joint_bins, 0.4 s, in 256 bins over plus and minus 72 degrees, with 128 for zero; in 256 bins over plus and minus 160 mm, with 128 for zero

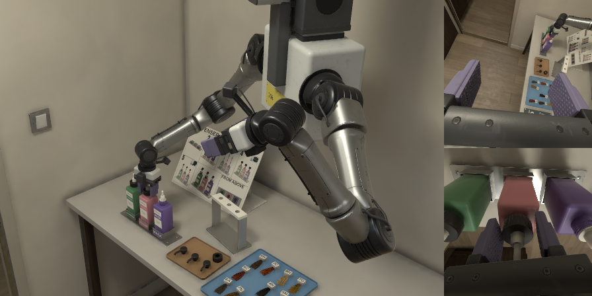R joints 11 40 -27 69 43 -68 -32, 418 -455 169, 0 -1 -100, -62 78 -1, 46. L joints 21 58 23 125 -70 88 -14, 389 354 779, 43 -75 -51, -86 -51 3, 94. Torso joints 762. Base. Camera 743 1352 1313, -29 -84 -46, -95 33 1

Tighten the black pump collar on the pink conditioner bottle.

128 128 128 128 128 128 128 89 128 128 128 128 128 128 128 255 128 128 128 128
